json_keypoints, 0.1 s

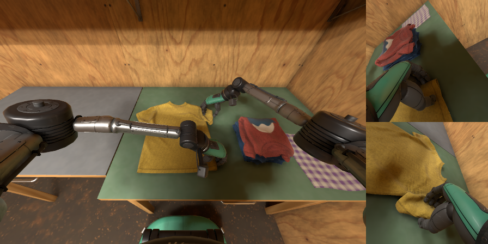R 639 -149 816, 0 1 -100, 36 93 1, 40, tips 15 19 124, 21 74 126, 4 74 125, -13 74 121, -27 76 109. L 351 -119 815, -1 1 -100, -16 99 1, 35, tips 15 -22 124, 21 -72 125, 4 -72 125, -12 -73 121, -28 -74 110. Base. Head 0 40. Camera 138 0 1293, 68 0 -74, 0 -100 0
{"right": {"points": [639.8, -150.1, 935.5, 628.7, -176.5, 815.2, 650.3, -120.9, 815.8], "thumb": [14.6, 19.4, 124.4], "index": [21.0, 73.9, 125.6], "middle": [3.5, 74.1, 125.1], "ring": [-12.8, 74.4, 121.2], "little": [-27.4, 76.4, 108.8]}, "left": {"points": [351.4, -119.7, 935.4, 346.1, -91.8, 815.6, 355.1, -146.3, 815.2], "thumb": [15.2, -21.6, 124.4], "index": [20.9, -71.9, 125.3], "middle": [3.8, -72.0, 125.2], "ring": [-12.2, -72.8, 121.5], "little": [-27.8, -74.5, 109.6]}, "base": [0.0, 0.0, 0.000], "head": [0.001, 0.701]}

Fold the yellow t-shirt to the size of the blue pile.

{"right": {"points": [640.2, -149.9, 931.1, 628.8, -176.7, 810.9, 650.5, -120.8, 811.4], "thumb": [14.7, 19.9, 124.5], "index": [21.0, 73.5, 125.6], "middle": [3.4, 74.7, 125.4], "ring": [-12.7, 73.9, 121.2], "little": [-27.3, 76.1, 108.8]}, "left": {"points": [352.0, -118.8, 931.1, 346.4, -91.2, 811.3, 355.4, -145.4, 811.0], "thumb": [14.2, -21.6, 124.4], "middle": [3.8, -72.2, 125.4], "ring": [-12.2, -72.9, 121.4], "little": [-27.8, -74.6, 109.6]}, "base": [0.2, -0.1, 0.000]}
